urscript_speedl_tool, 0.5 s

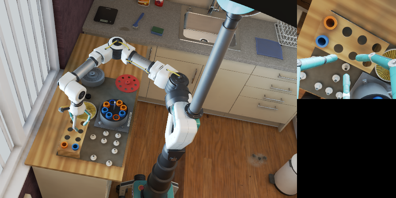R -180 1438 948, 1 100 0, 16 0 99, 47, tips 0 -30 199, 25 15 199, -26 15 199. Base. Camera 1610, 11 77 63, 99 -14 0

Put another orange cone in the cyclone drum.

speedl(in_tool([0.075, -0.118, 0.066, 0.00, 0.00, 0.00]), a=5)
rq_move(187)
set_thumb([0.000, 0.000, 0.000])
set_index([0.000, 0.000, 0.000])
set_middle([0.000, 0.000, 0.000])
set_base([0.000, 0.000, 0.000])
